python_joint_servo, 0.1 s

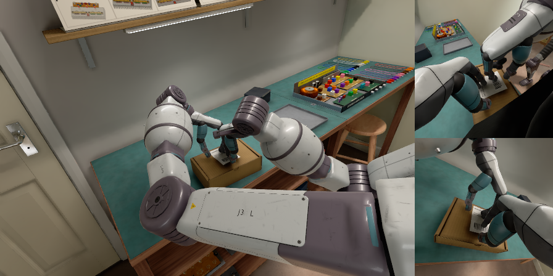R joints 60 -6 -40 109 -18 -115 51, 677 110 907, 3 2 -100, 94 -35 2, 7, tips 21 38 153, 24 77 154, 9 54 93. L joints 92 29 -56 69 100 -101 -51, 748 129 898, -36 12 -93, 14 99 8, 42, tips 21 -27 153, 30 -89 155, 6 -89 154. Torso joints 423. Base. Camera 159 499 1431, 72 -42 -56, -57 -82 -11
right.servo_j([1.053, -0.104, -0.703, 1.897, -0.312, -2.008, 0.887])
right.gripper.move(0.007)
right.move_thumb(0.021, 0.038, 0.153)
right.move_index(0.024, 0.077, 0.154)
right.move_middle(0.009, 0.054, 0.093)
left.servo_j([1.606, 0.500, -0.979, 1.208, 1.742, -1.759, -0.897])
left.gripper.move(0.042)
left.move_thumb(0.021, -0.027, 0.153)
left.move_index(0.030, -0.089, 0.155)
left.move_middle(0.006, -0.089, 0.154)
torso.move(0.423)
base.move(0.000, 0.000, 0.000)

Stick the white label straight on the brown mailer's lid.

right.servo_j([1.016, -0.142, -0.678, 1.912, -0.374, -2.006, 0.836])
right.move_index(0.023, 0.077, 0.154)
right.move_middle(0.009, 0.054, 0.092)
left.servo_j([1.605, 0.493, -0.989, 1.195, 1.732, -1.759, -0.900])
left.gripper.move(0.048)
left.move_index(0.030, -0.090, 0.155)
left.move_middle(0.004, -0.101, 0.158)
